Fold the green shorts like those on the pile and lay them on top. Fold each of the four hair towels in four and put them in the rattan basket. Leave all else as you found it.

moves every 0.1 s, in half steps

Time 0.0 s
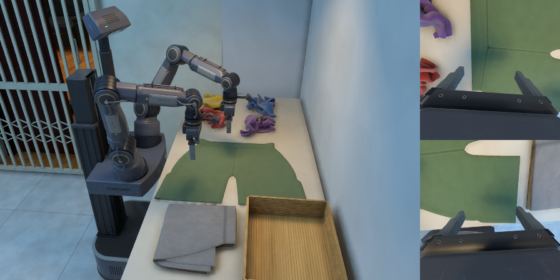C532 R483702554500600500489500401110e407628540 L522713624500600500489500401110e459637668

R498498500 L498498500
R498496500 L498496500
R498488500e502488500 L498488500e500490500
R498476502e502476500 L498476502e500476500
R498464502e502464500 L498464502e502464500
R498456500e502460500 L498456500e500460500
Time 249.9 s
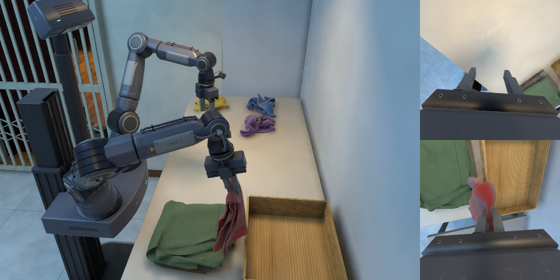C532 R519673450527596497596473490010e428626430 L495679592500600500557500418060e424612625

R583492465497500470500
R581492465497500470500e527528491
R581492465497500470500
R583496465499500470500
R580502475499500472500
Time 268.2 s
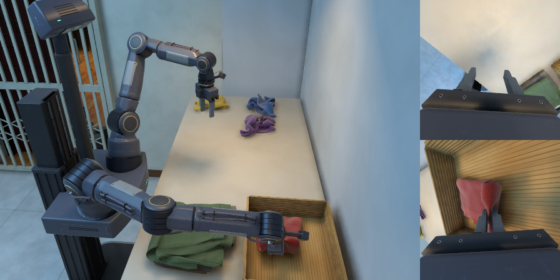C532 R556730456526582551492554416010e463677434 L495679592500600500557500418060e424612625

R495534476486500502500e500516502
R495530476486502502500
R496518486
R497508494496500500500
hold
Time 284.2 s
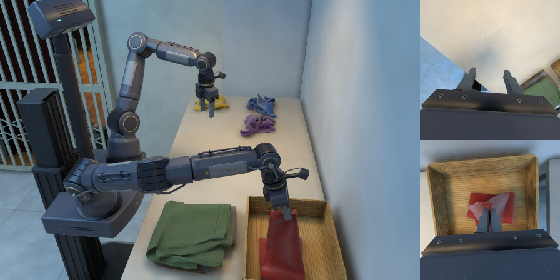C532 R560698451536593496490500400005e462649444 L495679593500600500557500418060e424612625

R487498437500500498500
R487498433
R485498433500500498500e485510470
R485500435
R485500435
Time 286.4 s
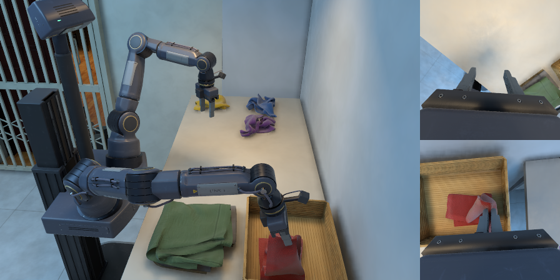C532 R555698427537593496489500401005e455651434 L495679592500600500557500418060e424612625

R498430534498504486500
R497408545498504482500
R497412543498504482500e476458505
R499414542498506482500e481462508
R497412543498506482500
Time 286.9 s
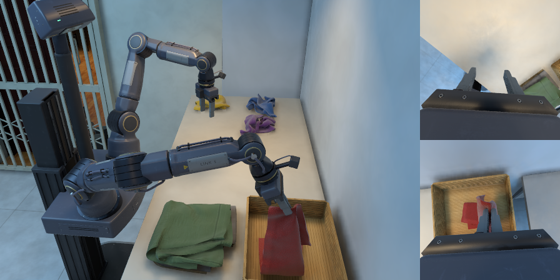C532 R555676438551586491484499401005e449639435 L495679592500600500557500418060e424612625

R496414541498506484500
R497414543500506484500
R497418545502506484500
R497420549504504481500
R498422551504504481500
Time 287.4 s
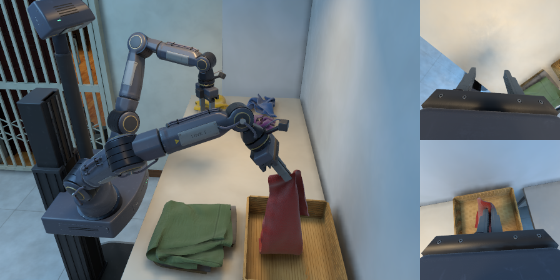C532 R555655450563577490480503402005e444629440 L495679593500600500557500418060e424612625

R497426549504504483500e494480519
R497422549506504483500e496482521
R495424549506504483500e496482523
R495422549504504483500e495480525
R496424551504504483500
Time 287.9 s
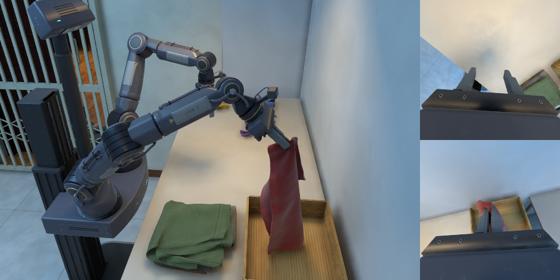C532 R555635462573568490478510403005e442624446 L495679593500600500557500418060e424612625

R492432553511502489500
R486438558515500492500
R483442560518498496500
R483442560518498496500
R484442560518498496500
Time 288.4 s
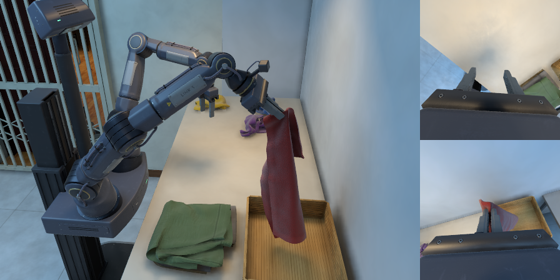C532 R552620477576565499479524405005e443620453 L495679593500600500557500418060e424612625

R484446556516498498500
R488464538510500499500
R495486513
R498498500502500498500
hold
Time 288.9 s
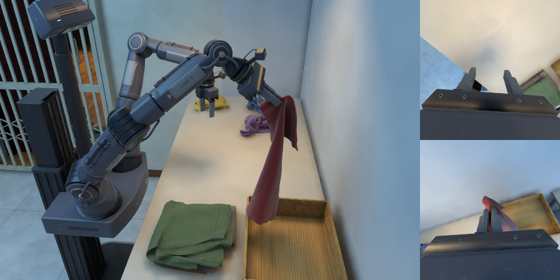C532 R550614484577564503479530407005e444619458 L495679593500600500557500418060e424612625

hold
hold
hold
R498496498
hold
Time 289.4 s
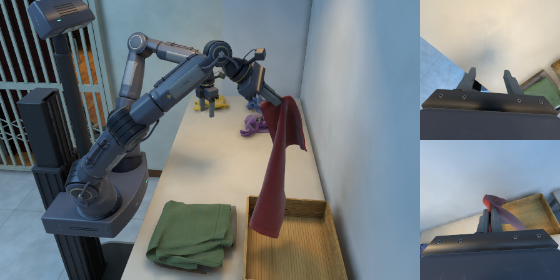C532 R550614484577564503479530407005e444619458 L495679593500600500557500418060e424612625

hold
hold
hold
hold
hold
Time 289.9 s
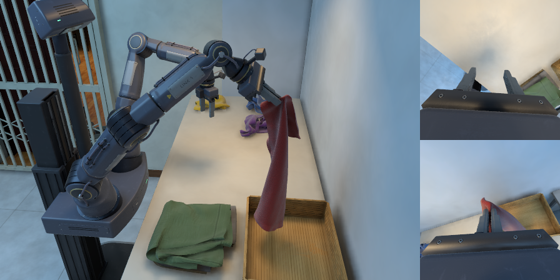C532 R550614484577564503479530407005e444619458 L495679593500600500557500418060e424612625

hold
hold
hold
hold
hold
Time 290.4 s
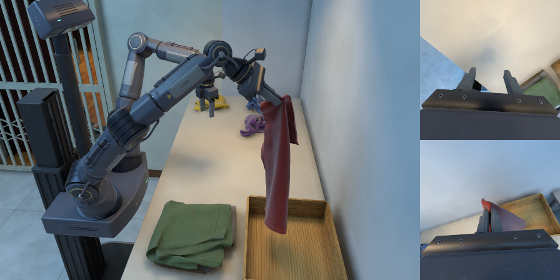C532 R550614484577564503479530407005e444619458 L495679593500600500557500418060e424612625

hold
hold
hold
hold
hold
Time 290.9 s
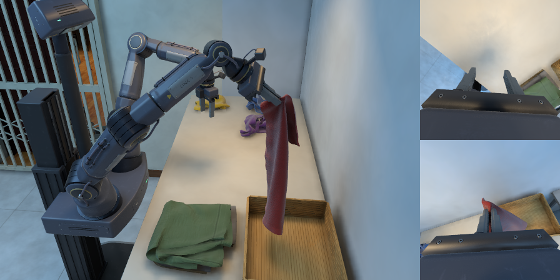C532 R550614484577564503479530407005e444619458 L495679593500600500557500418060e424612625

hold
hold
hold
hold
hold
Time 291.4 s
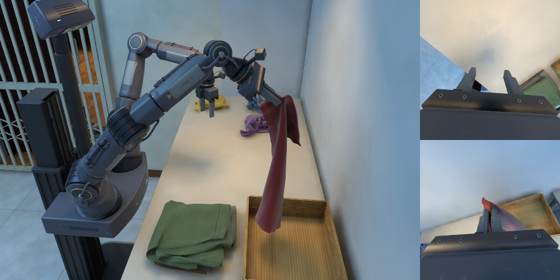C532 R550614484577564503479530407005e444619458 L495679593500600500557500418060e424612625

hold
hold
hold
hold
hold
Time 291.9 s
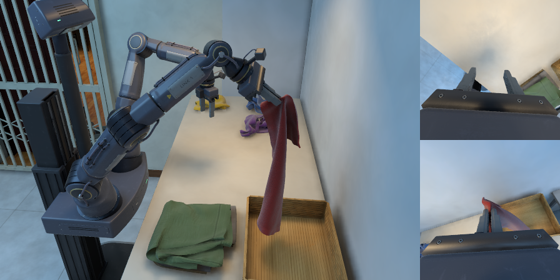C532 R550614484577564503479530407005e444619458 L495679593500600500557500418060e424612625

hold
hold
hold
hold
hold
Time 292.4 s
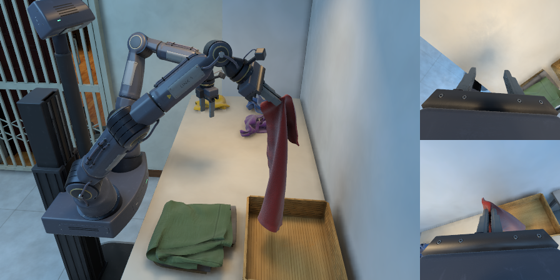C532 R550614484577564503479530407005e444619458 L495679593500600500557500418060e424612625

hold
hold
hold
B500502500
B500510500
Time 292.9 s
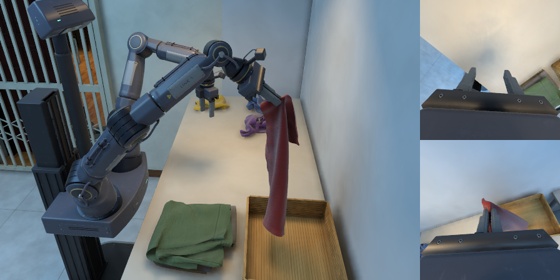C532 R550614484577564504479530407005e444619458 L495679593500600500557500418060e424612625

B500522500
B500536500
B500548500
B500557500
B500564500
